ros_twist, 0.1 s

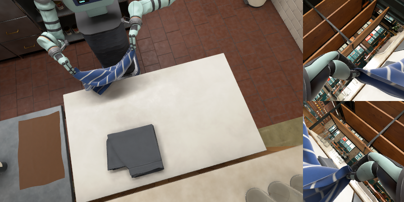R 513 -169 1118, 60 24 -77, 71 29 64, 0, tips 13 32 105, 18 42 105, 4 40 105. L 493 174 1163, 67 -19 -72, -69 20 -70, 0, tips 14 -36 104, 18 -42 106, 4 -38 105. Base. Camera 1026 160 1943, -28 4 -96, 26 97 -4

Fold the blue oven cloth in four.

right_twist: {linear: {x: 0.097, y: 0.024, z: -0.043}, angular: {x: 0.00, y: 0.00, z: 0.07}}
right_gripper: {position: 0.000}
right_thumb: {thumb_x: 0.000, thumb_y: 0.000, thumb_z: 0.000}
right_index: {index_x: 0.000, index_y: 0.000, index_z: 0.000}
right_middle: {middle_x: 0.000, middle_y: 0.000, middle_z: 0.000}
left_twist: {linear: {x: 0.045, y: -0.032, z: 0.097}, angular: {x: -0.08, y: -0.18, z: 0.19}}
left_gripper: {position: 0.000}
left_thumb: {thumb_x: 0.000, thumb_y: 0.000, thumb_z: 0.000}
left_index: {index_x: 0.000, index_y: 0.000, index_z: 0.000}
left_middle: {middle_x: 0.000, middle_y: 0.000, middle_z: 0.000}
cmd_vel: {linear: {x: 0.000, y: 0.000}, angular: {z: 0.00}}
